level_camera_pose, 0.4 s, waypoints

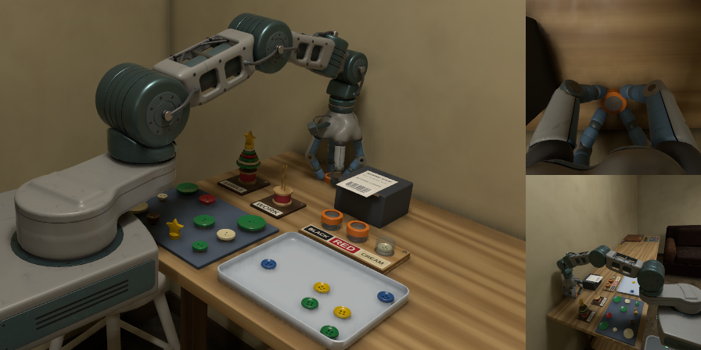R 202 542 1275, 0 100 0, 0 0 100, 37, tips 0 -28 158, 28 0 158, 0 29 158, -28 0 158. Base. Camera 560, 3 40 92, 100 -6 0
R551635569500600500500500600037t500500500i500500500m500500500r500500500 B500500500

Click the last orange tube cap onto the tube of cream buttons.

R551635569500600500500500600020t500529483i458500472m500458473r542500472
